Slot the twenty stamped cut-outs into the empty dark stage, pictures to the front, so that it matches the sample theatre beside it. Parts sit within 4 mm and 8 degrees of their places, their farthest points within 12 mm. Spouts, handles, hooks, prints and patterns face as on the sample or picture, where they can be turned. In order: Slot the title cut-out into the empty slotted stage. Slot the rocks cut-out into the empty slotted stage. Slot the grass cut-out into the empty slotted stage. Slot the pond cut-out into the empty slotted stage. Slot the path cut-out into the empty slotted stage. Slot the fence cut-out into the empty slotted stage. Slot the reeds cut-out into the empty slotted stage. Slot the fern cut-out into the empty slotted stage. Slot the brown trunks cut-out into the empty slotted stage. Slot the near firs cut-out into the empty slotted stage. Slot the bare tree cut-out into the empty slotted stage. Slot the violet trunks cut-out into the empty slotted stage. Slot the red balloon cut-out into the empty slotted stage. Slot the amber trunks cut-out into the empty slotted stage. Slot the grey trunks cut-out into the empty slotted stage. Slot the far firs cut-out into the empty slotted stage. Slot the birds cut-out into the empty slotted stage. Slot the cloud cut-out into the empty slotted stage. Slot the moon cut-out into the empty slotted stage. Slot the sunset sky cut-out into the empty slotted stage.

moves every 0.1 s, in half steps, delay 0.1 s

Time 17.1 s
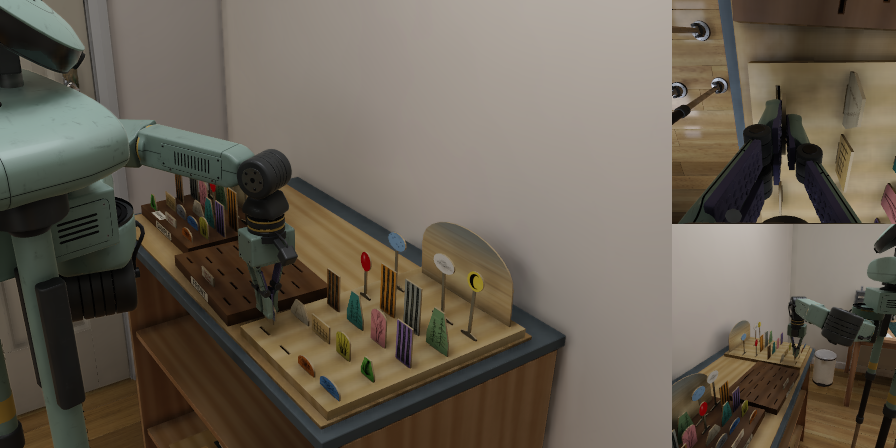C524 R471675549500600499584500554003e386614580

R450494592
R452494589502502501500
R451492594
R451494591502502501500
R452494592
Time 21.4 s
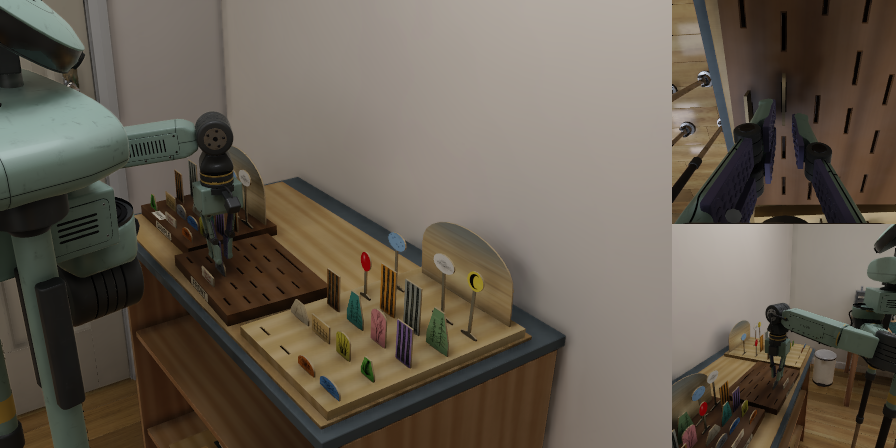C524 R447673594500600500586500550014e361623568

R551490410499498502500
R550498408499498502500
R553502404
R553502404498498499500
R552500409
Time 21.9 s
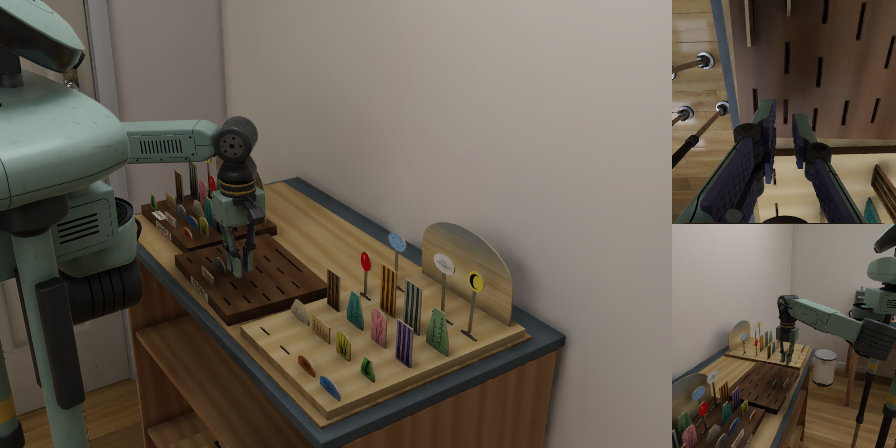C524 R462670568499600500585500552014e374616575

R552500406498498499500
R553500404
R552500406498498499510
R554500406
R552502409498498499500
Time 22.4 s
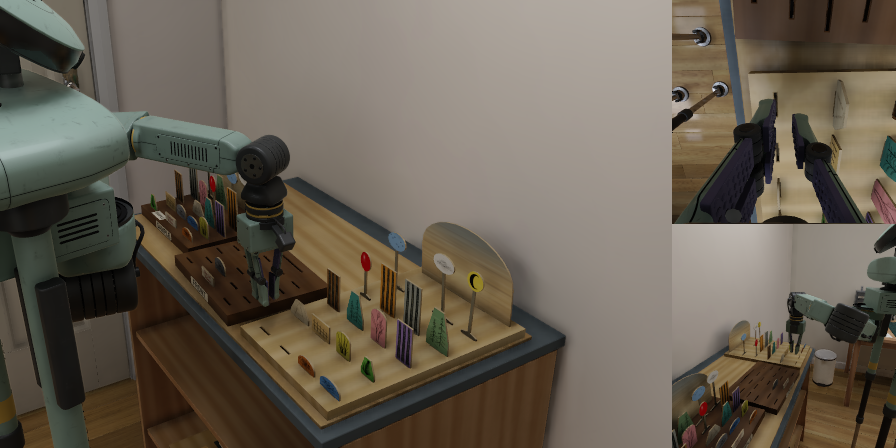C524 R476670543500600501584500554016e396608581

R552502409e615502515
R551504410500498500500e624510509
R548512418
R538522434498498499500
R522526459
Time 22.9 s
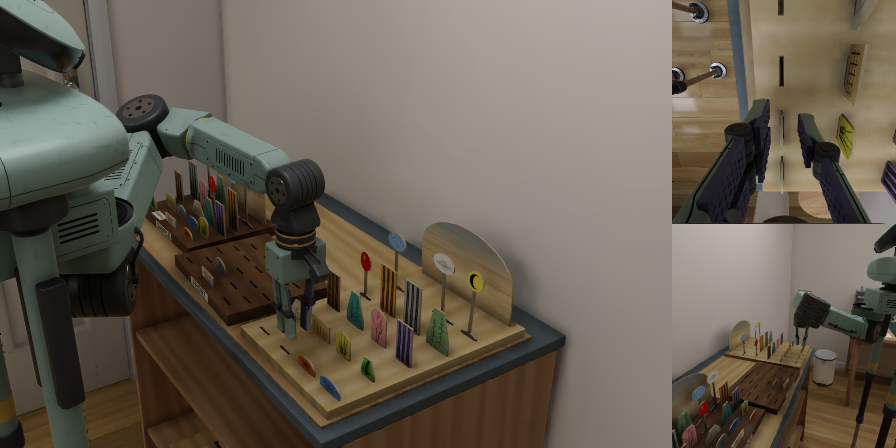C524 R489672520499600501584500555024e426606581

R512526481
R504516495
hold
hold
hold
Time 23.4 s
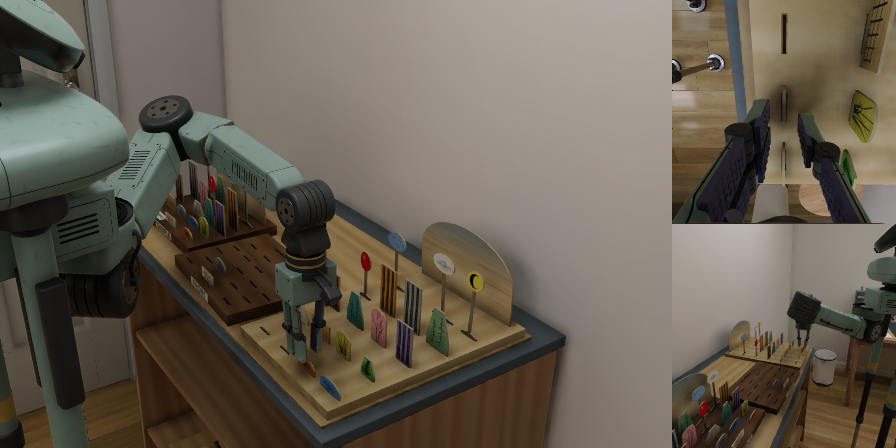C524 R491676516500600500583500555024e429607581

R500520500
R500538500
R500536500
R500522500500500500476
R500512500
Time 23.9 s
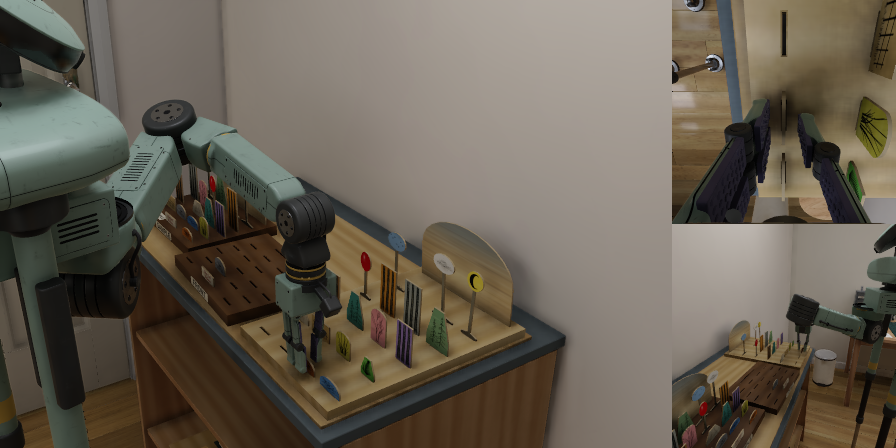C524 R491682516500600500583500555024e431609582

hold
R500502500
hold
hold
R500496500
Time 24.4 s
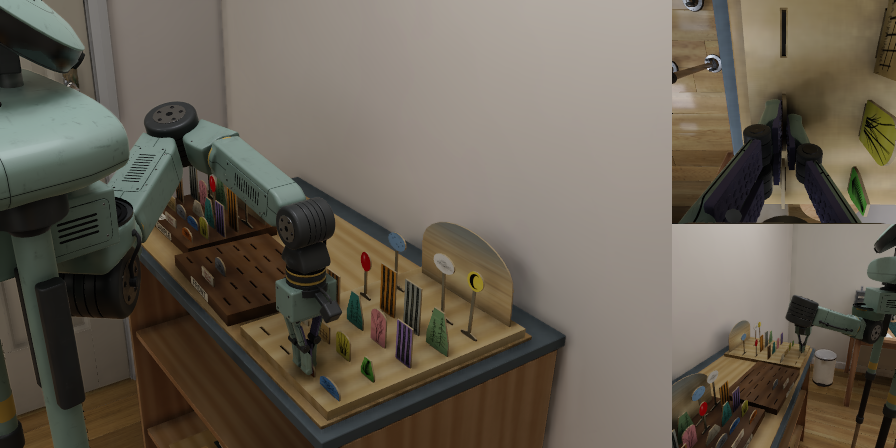C524 R491684516500600500583500555003e431610582

R500480500
R500466500
R500474500
hold
hold
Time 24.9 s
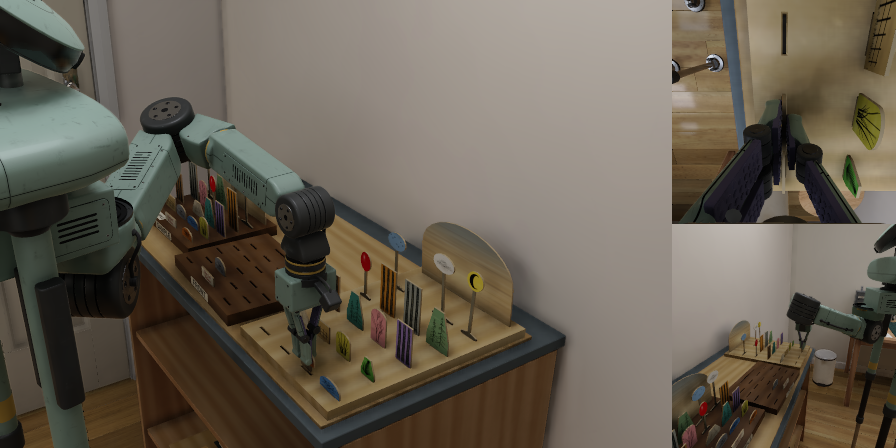C524 R491678516500600500583500555003e430607581

hold
hold
R494490508
R484482521
R469482544500502500500
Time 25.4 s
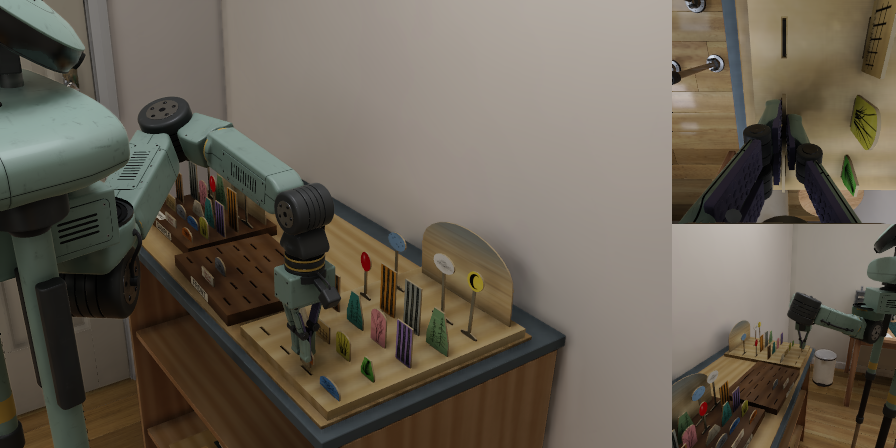C524 R490677518500600500583500555003e426607582

R453488565
R443492577500502500500
R440492582
R438492584500502503500
R438494581500504503500
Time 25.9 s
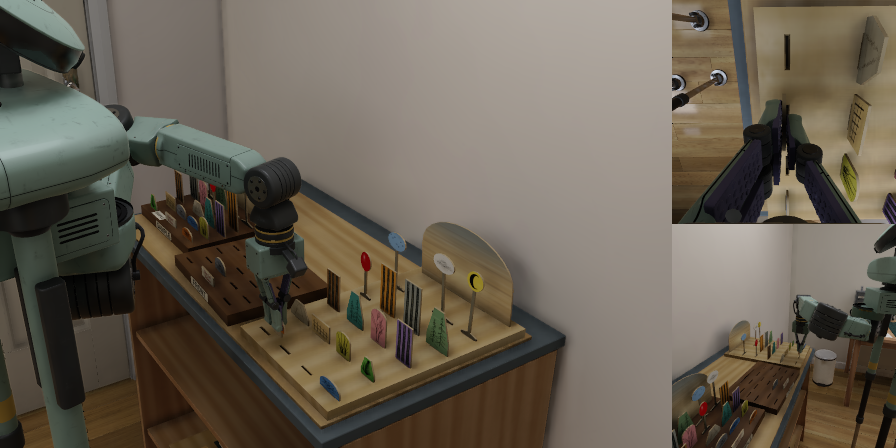C524 R475674537500600499584500554003e396613582

R438494584
R437492585502502501500
R440492582502502501500
R441496581502502501500
R447506573502502501500
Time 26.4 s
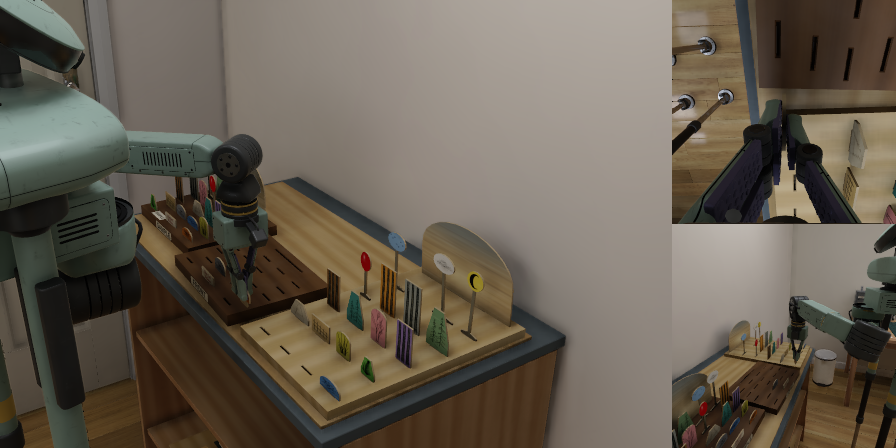C524 R460672557500600499586500552003e374619576

R457516560
R472524539502502501500
R487526517
R496516505
hold
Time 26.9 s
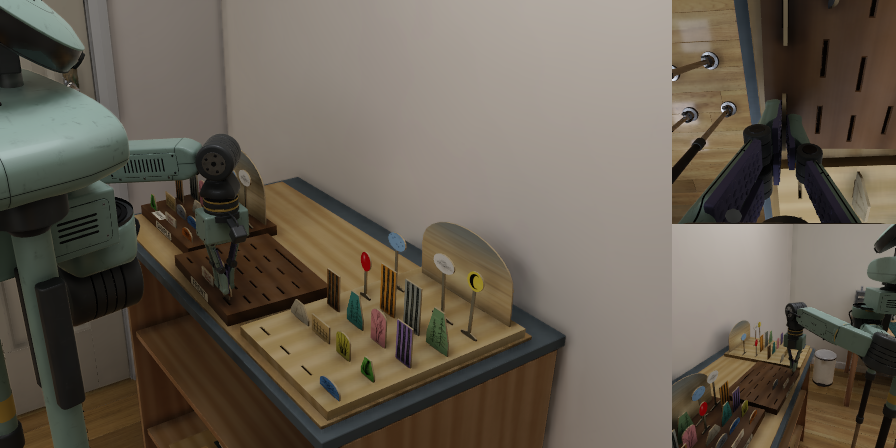C524 R451677568500600500586500551003e362626569

hold
hold
R502504501
R502510501
R500512500
R500512500
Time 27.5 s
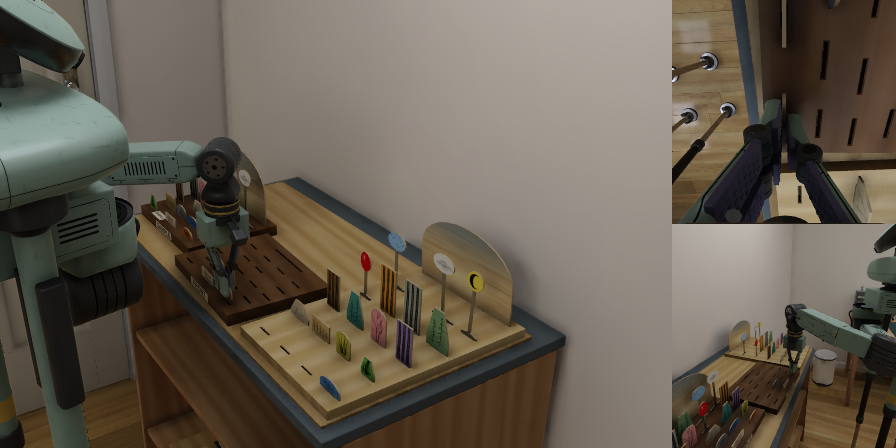C524 R452679568500600500586500551003e362627570

R500512500
R500512500
R500510500
R500510500
R500508500
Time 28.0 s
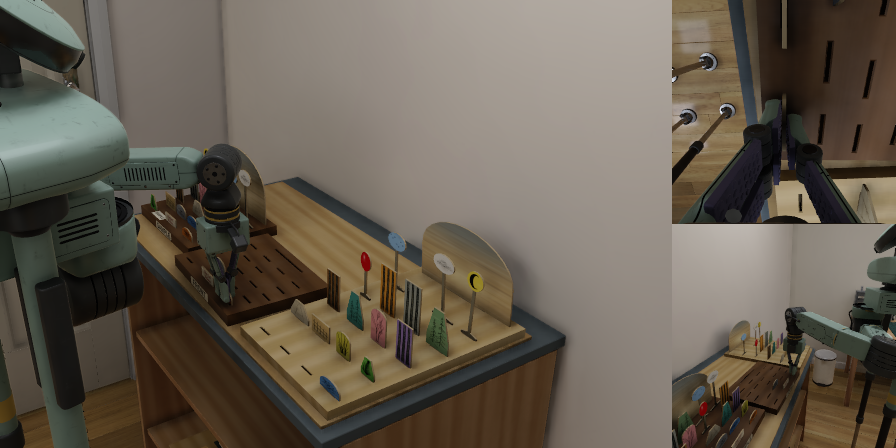C524 R452682569500600500586500551003e362628570

R500504500
hold
hold
R500502500500500500510
R500502500500500500508
hold
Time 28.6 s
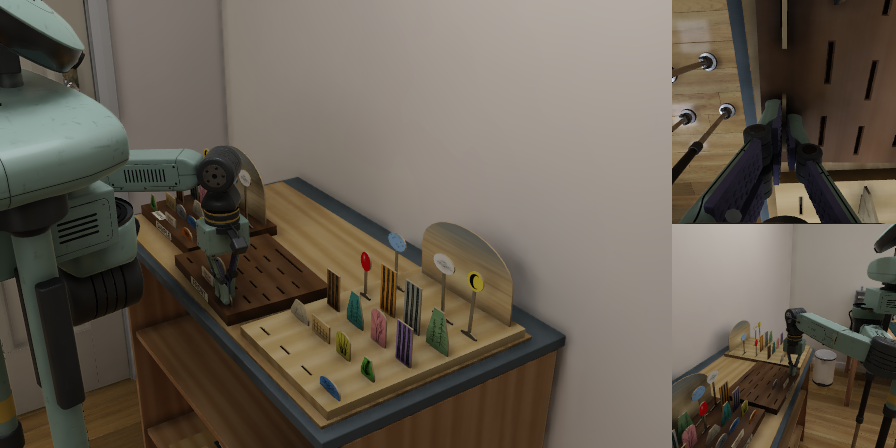C524 R452682569500600500586500551008e362629570

hold
hold
hold
hold
hold
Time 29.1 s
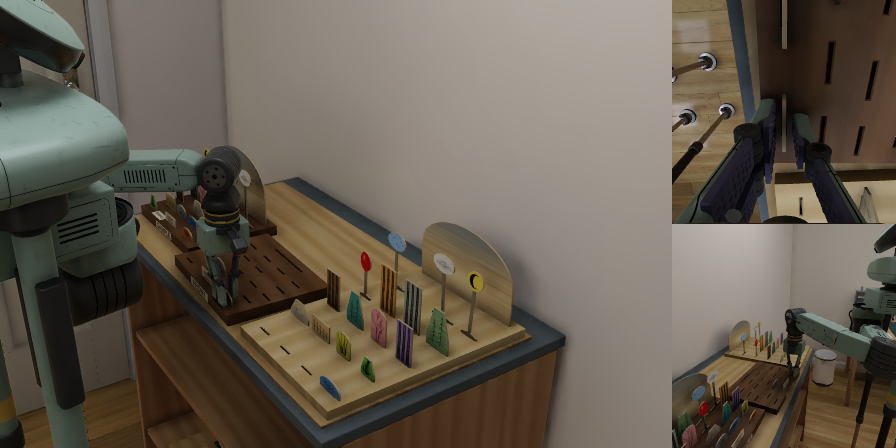C524 R452682569500600500586500551014e362629570

hold
R500482500
R502464497
R512456484
R527458465
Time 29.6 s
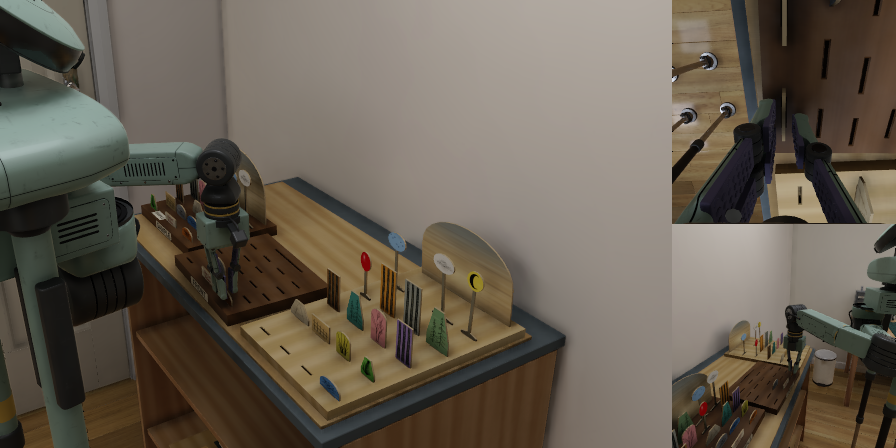C524 R453676567500600500586500551014e363625570

R543470440500498500500
R555484421
R560494415500498500500
R564496413498498499500
R564498413498498499500
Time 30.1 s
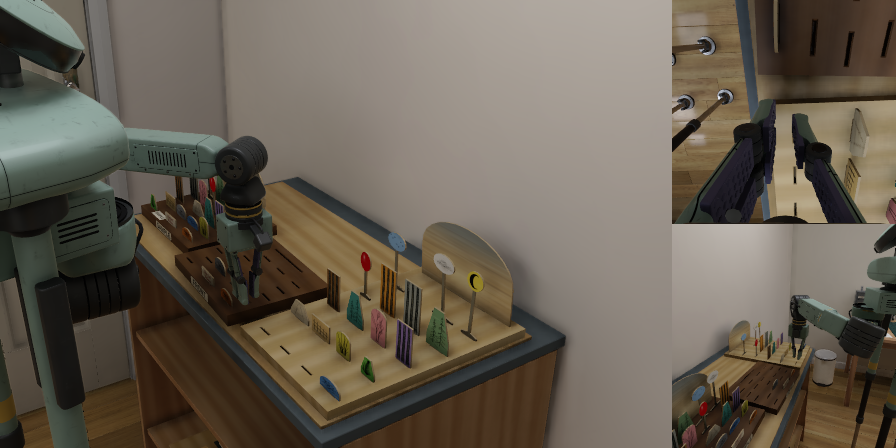C524 R467672548500600501585500552014e383616579

R564498410498498499500
R562498412
R563498415498498499510
R563498415
R564498413498498499500e630492494
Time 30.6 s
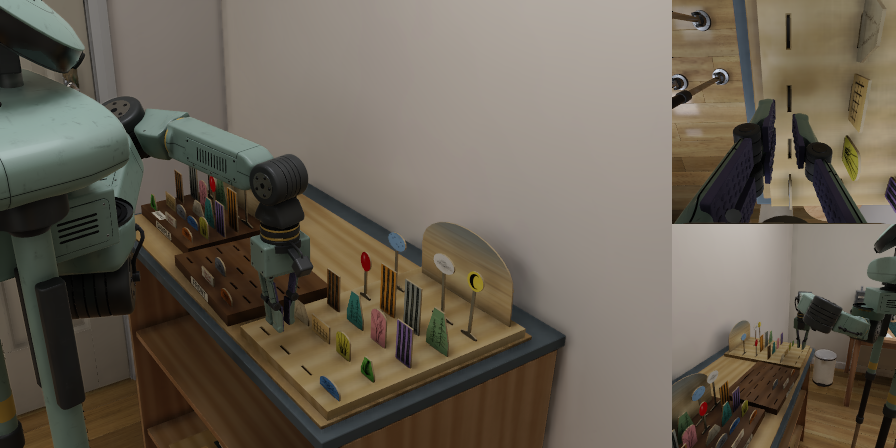C524 R484671524500600500585500553020e415606582

R564498413498496499500e634510489
R564500413e628504477
R555510424
R545520438
R530526460498498499500
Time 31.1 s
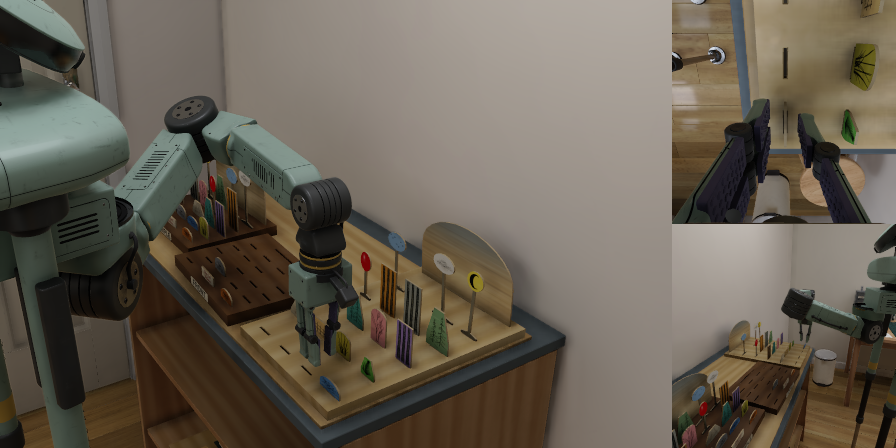C524 R499673503500600500584500555024e446606576

R515526481
R504516495
hold
hold
hold
R500518500
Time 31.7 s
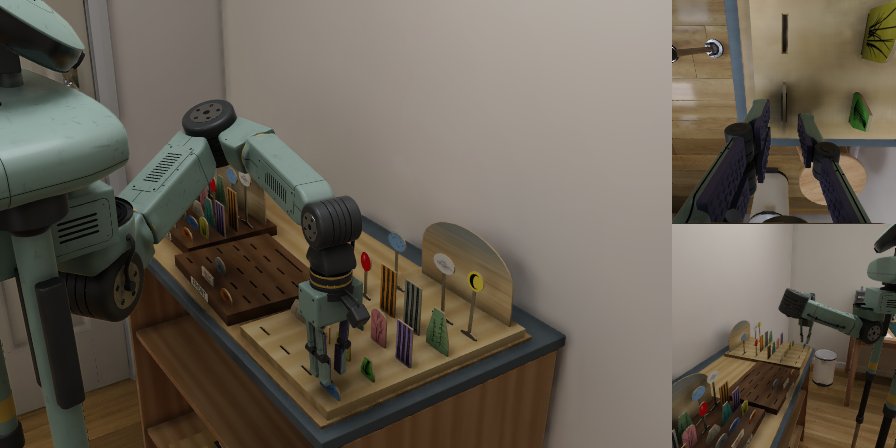C524 R501676501500600500583500555024e450607575

R500536500
R500536500
R500524500500500500476
R500512500
R500506500
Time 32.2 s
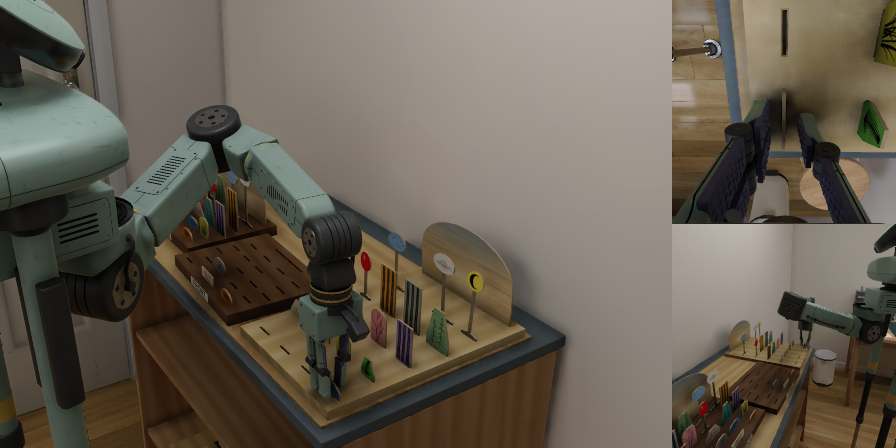C524 R501683501500600500583500555024e451609575

hold
hold
hold
R500496500
R500480500
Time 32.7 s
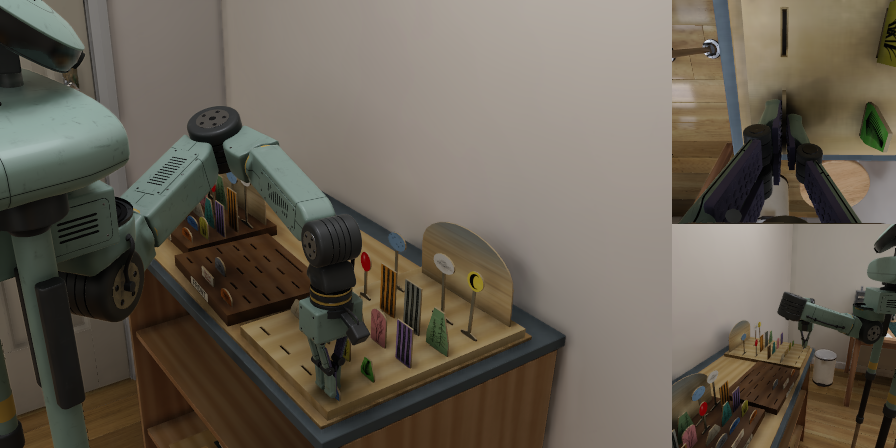C524 R501684501500600500583500555003e451609575

R500466500
R500474500
hold
hold
hold
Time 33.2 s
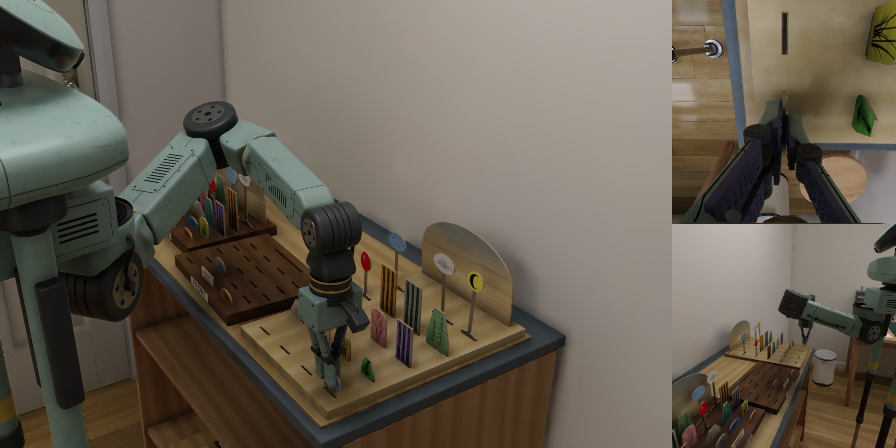C524 R501679501500600500583500555003e450607575

hold
R494490511
R485480526
R469482554500502500500
R456490577
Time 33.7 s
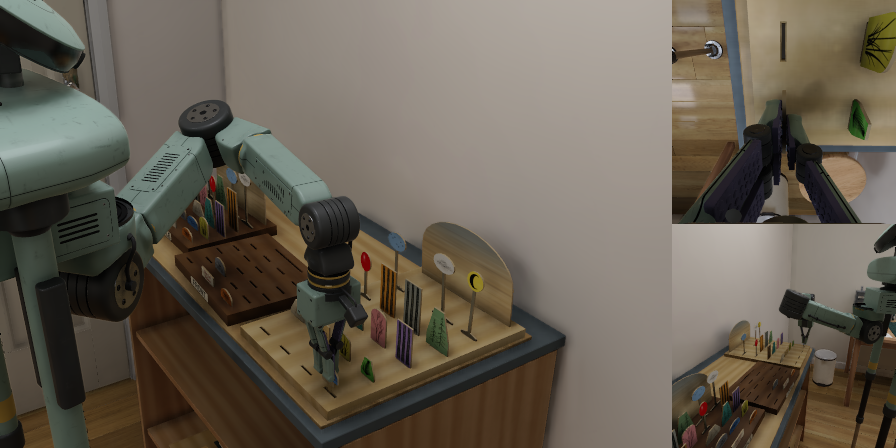C524 R499676505500600500583500555003e442607578

R448496591
R446496594502502501500
R445494599
R446494597502502501500
R446494597
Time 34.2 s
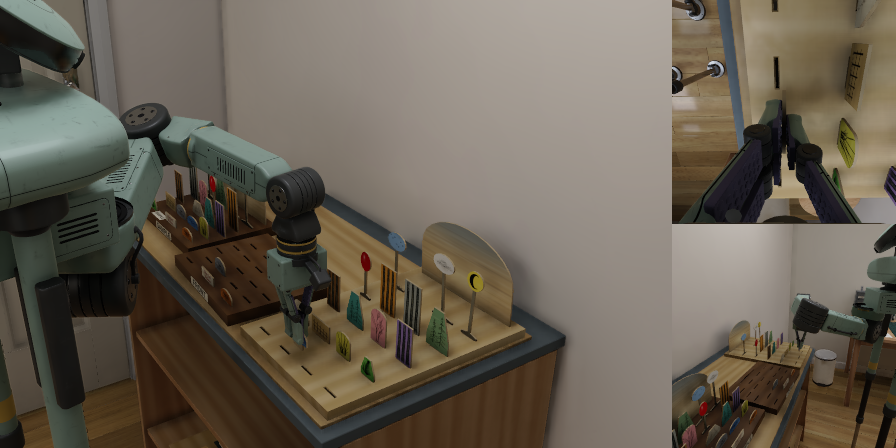C524 R485674529500600500584500554003e409613584

R443494597502502501500
R446496594
R447496596502502501500
R446494597
R445494599500502500500
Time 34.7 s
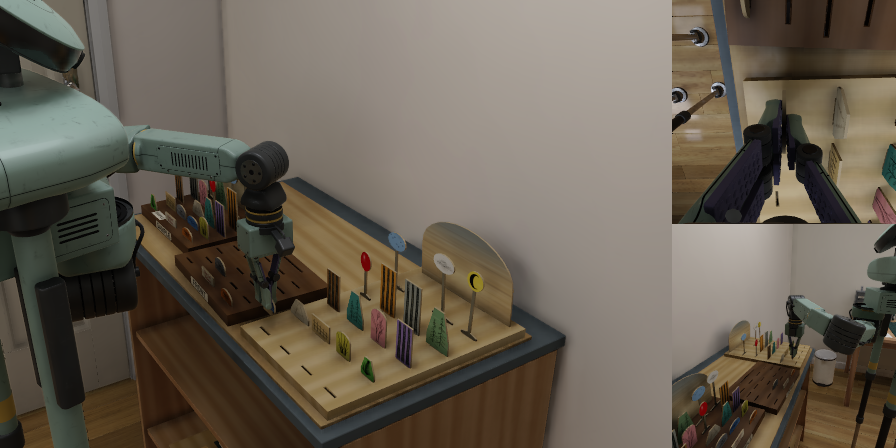C524 R470673555500600500585500552003e380620579

R447494596
R448498594502502501500
R453506585
R460516572
R474524548
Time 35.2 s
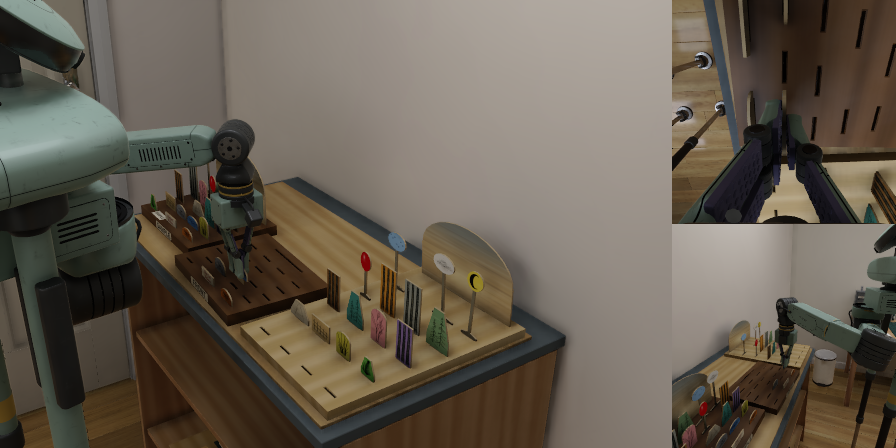C524 R456673579501600499586500551003e365626572

R487526523
R497518508502502501500
hold
hold
hold
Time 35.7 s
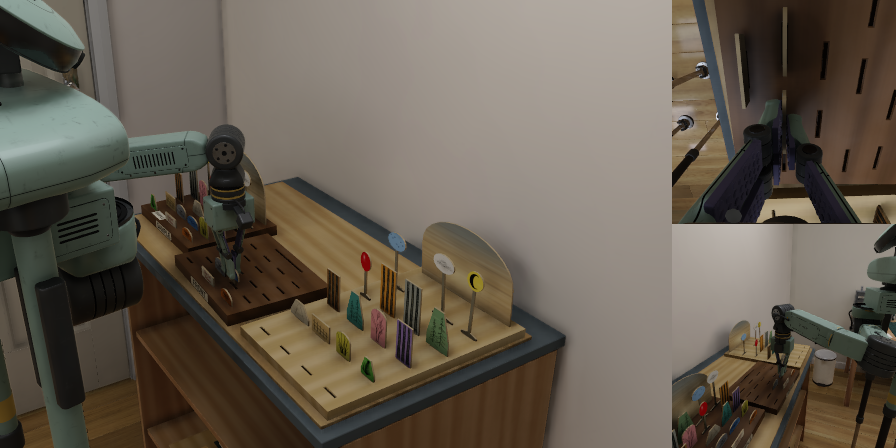C524 R453677584500600500586500550003e364628571

hold
R501504498
R501510498
R500512500
R500512500
R500512500
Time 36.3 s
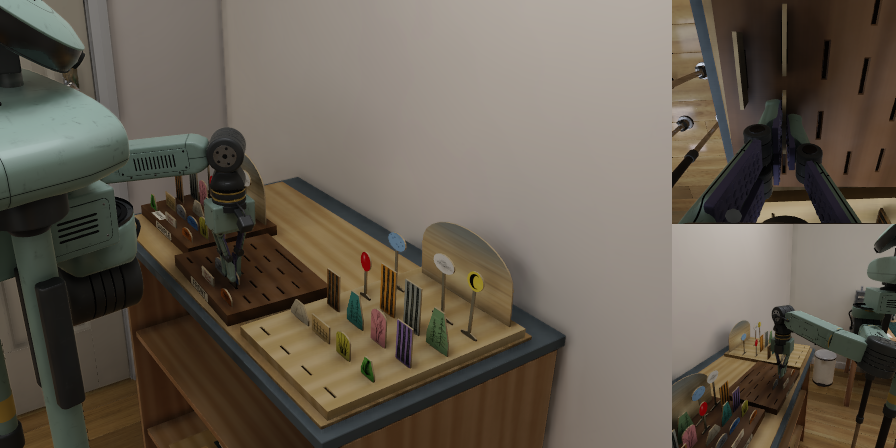C524 R453679584500600500586500550003e364629572

R500512500
R500512500
R500512500
R500508500
hold
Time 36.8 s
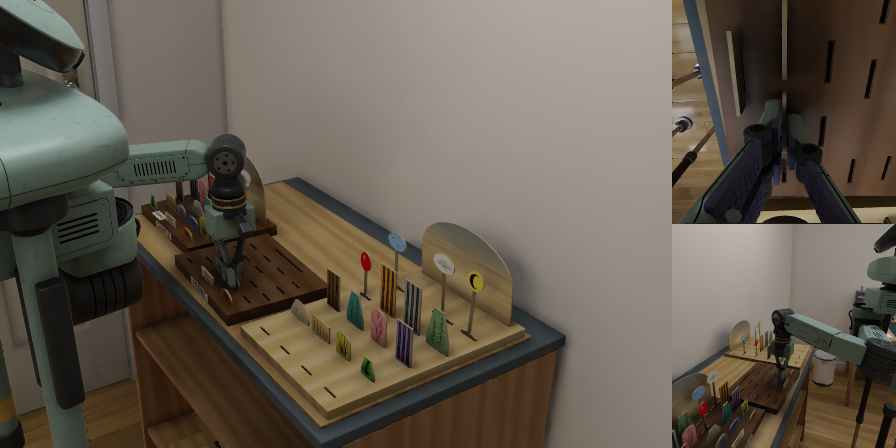C524 R453682584500600500586500550003e364630572

hold
R500500500500500500510
R500500500500500500508
hold
hold
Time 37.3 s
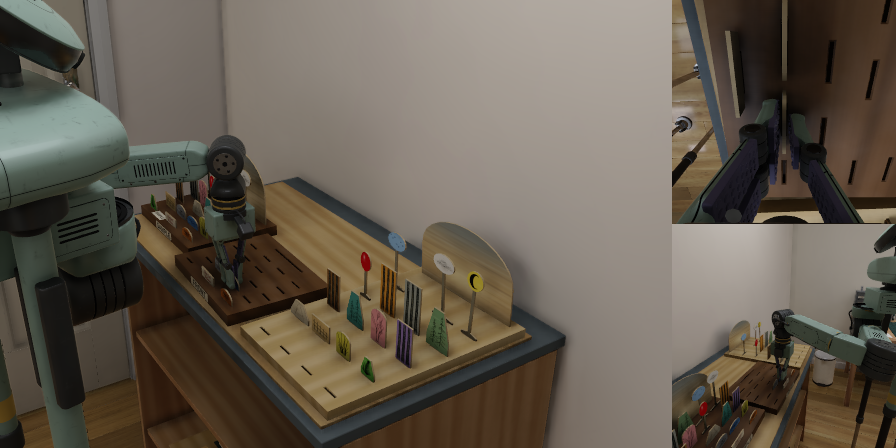C524 R453682584500600500586500550012e364631571

hold
hold
hold
hold
hold
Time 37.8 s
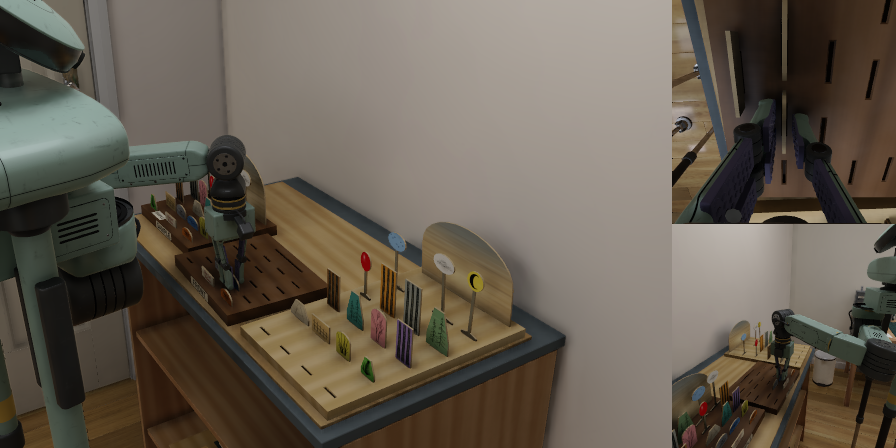C524 R453682584500600500586500550014e364630571

R500484500
R504466498
R514454488500498500500
R528456476
R549464459500498500500
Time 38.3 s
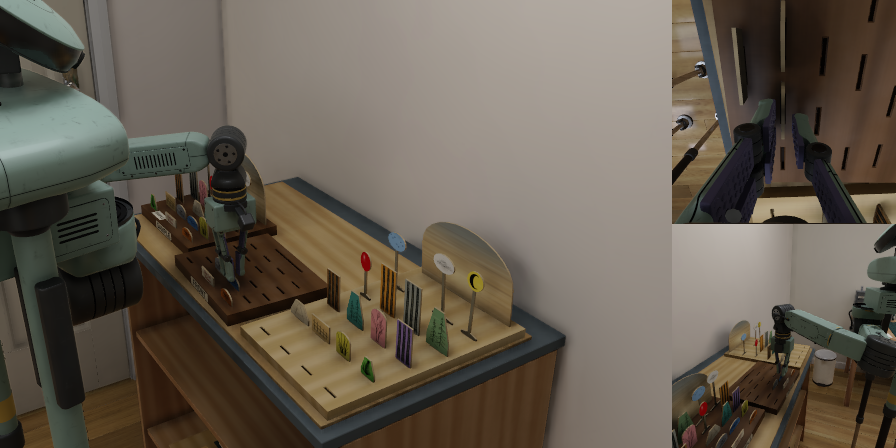C524 R455675582500600500586500551014e367626573

R568476444500498500510
R574484436500496500500
R576488437
R576490437498496499500e587484528
R576494437
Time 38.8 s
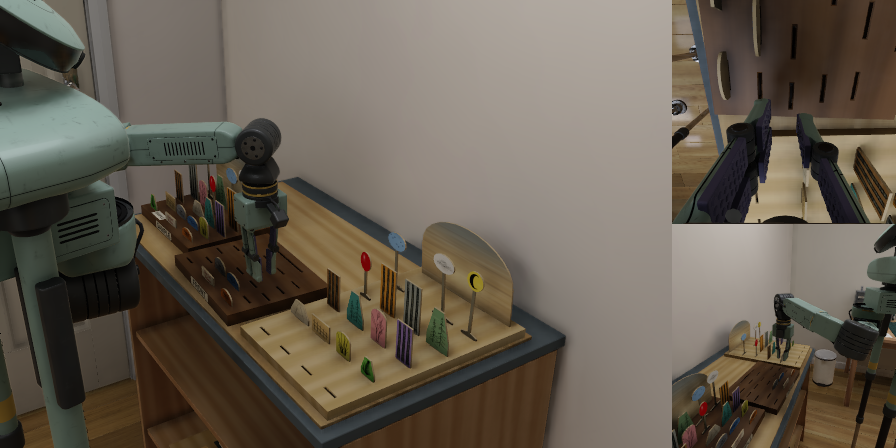C524 R473669567500600500585500553024e387619581

R565504444500498500500
R552514454500498500500
R531520473
R514522488
R502516497
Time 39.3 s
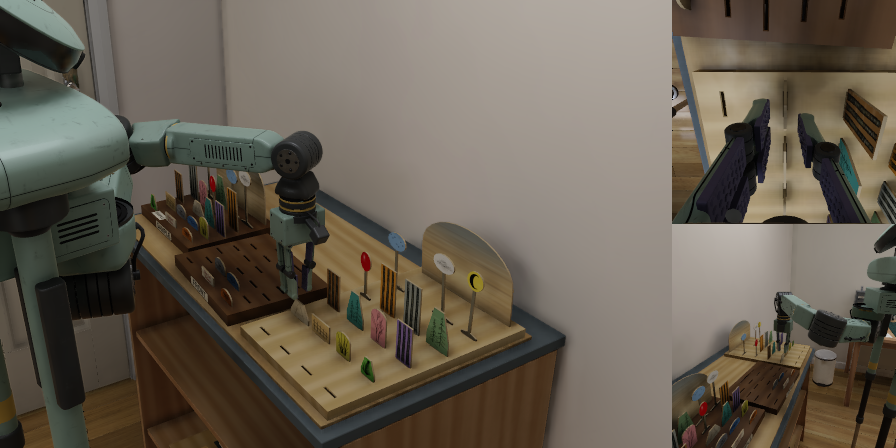C524 R487672555499600500584500555024e402617584

hold
R500500500
hold
R500504500
R500524500
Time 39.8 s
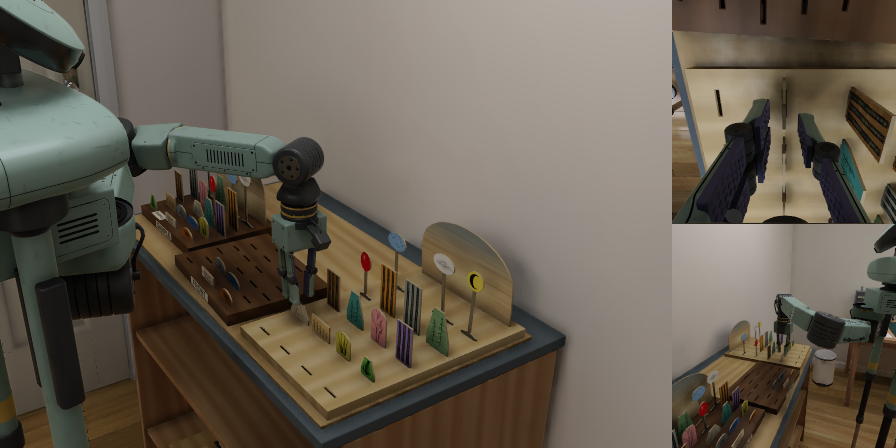C524 R487674555500600500584500555024e402618584

R500542500
R500542500
R500528500500500500476
R500514500
R500506500
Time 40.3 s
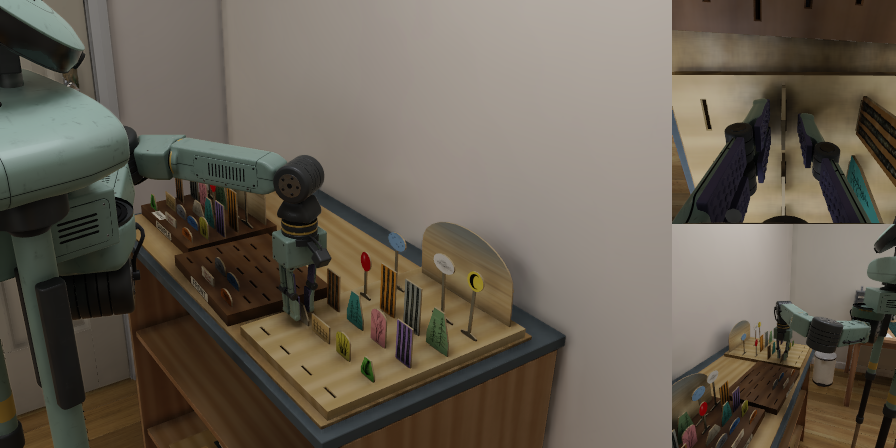C524 R487682555500600500584500555019e402622585

hold
hold
hold
R500498500
R500482500
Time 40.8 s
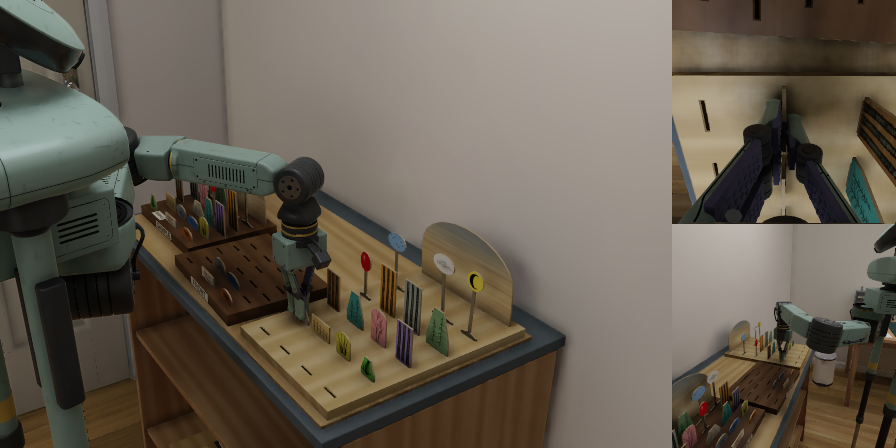C524 R487682555500600500584500555003e402622585

R500466500
R500472500
hold
R500500500
hold
R499498502
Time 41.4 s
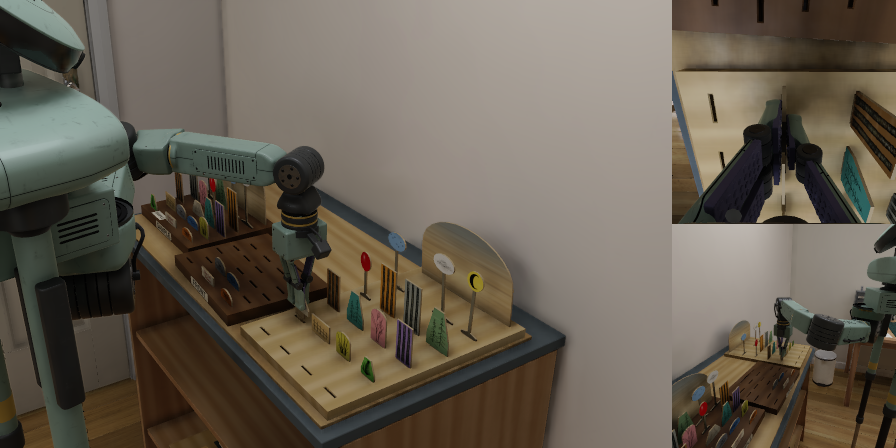C524 R487677555500600500584500555003e402620585

R495486506
R488476516
R472474539
R455480562500502500500
R443486577
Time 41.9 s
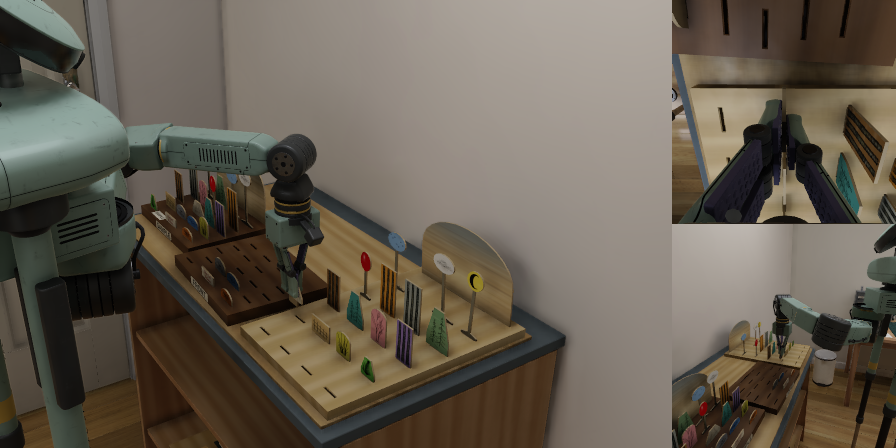C524 R481672563500600500584500555003e393619583

R437492583500504500500
R437494585
R438496584502504501500
R438496584
R438498584502502501500
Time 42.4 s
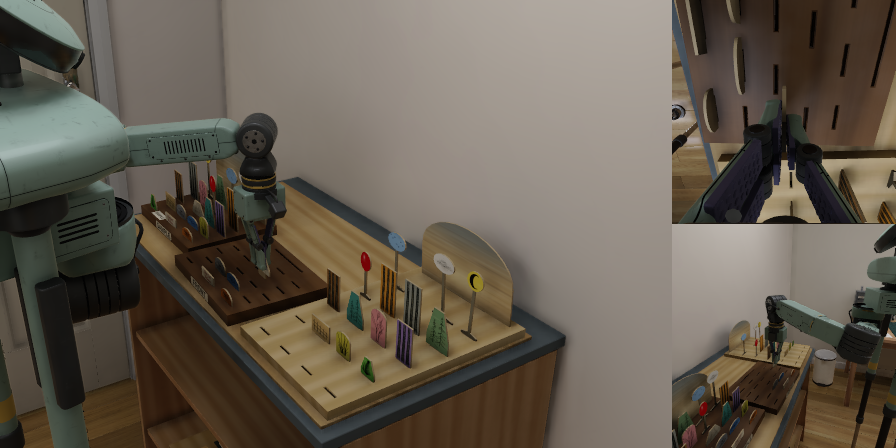C524 R464671586500600500585500552003e375623577

R446508574
R455520562502502501500
R474526538
R489524517
R498516506
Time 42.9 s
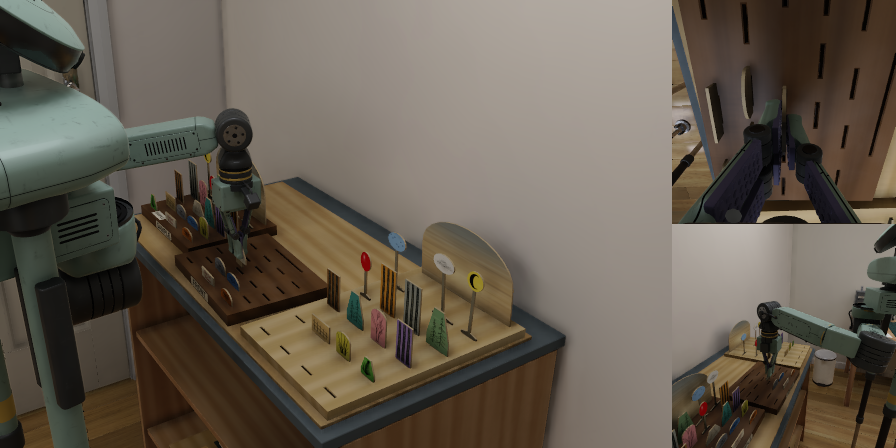C524 R455675599500600500586500551003e369626574

hold
hold
hold
R500502500
R498506499
R500510497
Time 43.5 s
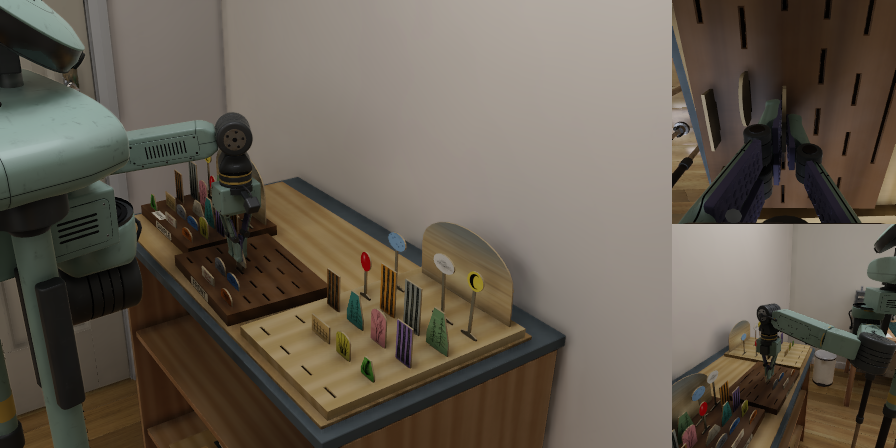C524 R454676599500600500586500551003e368627574

R501512498
R500512500
R500512500
R500510500
R500510500
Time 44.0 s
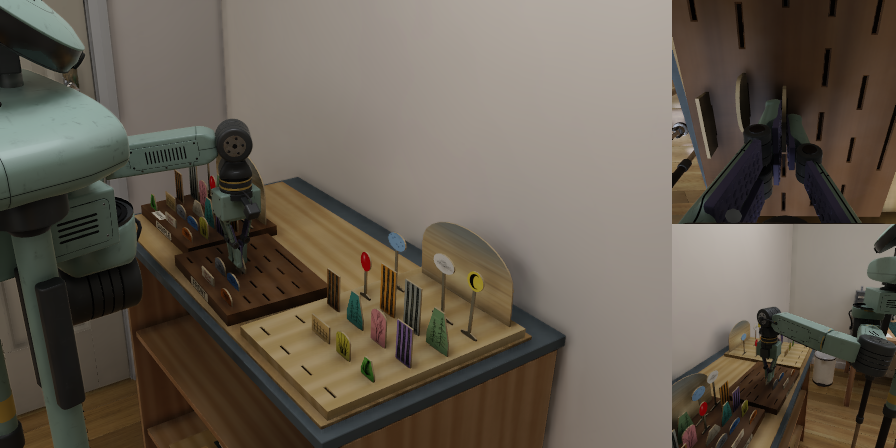C524 R454679599500600500586500551003e368629574

R500510500
R500508500
hold
R500502500
hold
